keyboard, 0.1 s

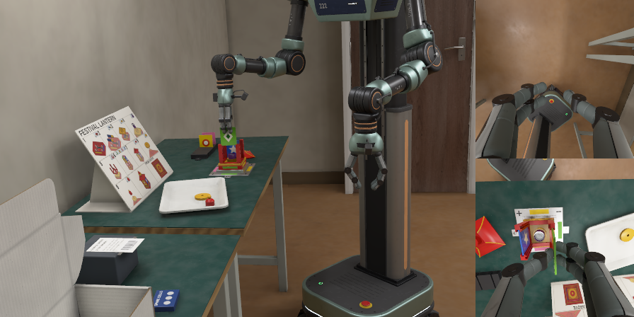R -67 415 1954, -1 100 -8, -19 -8 -98, 0, tips 0 -8 145, 12 7 146, -12 7 146. L 322 489 1448, 0 100 0, -98 0 18, 26, tips 0 22 146, 12 -20 146, -12 -20 146. Base. Camera 583, -2 26 97, 100 7 0

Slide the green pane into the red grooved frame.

-
